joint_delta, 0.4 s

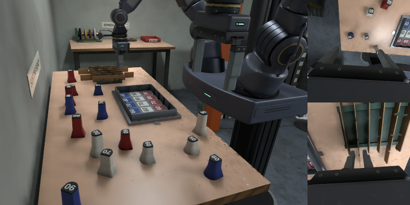R joints 15 27 -7 109 -25 39 -2, 407 -352 69, -1 0 -100, 0 -100 0, 22. L joints -9 3 -19 110 -20 65 -1, 363 317 228, 0 0 -100, 0 -100 0, 110. Torso joints 437. Base. Camera 643 700 364, -34 -85 -41, -93 35 5

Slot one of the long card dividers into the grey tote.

R501503499501499492501500 L578486439464509502350500
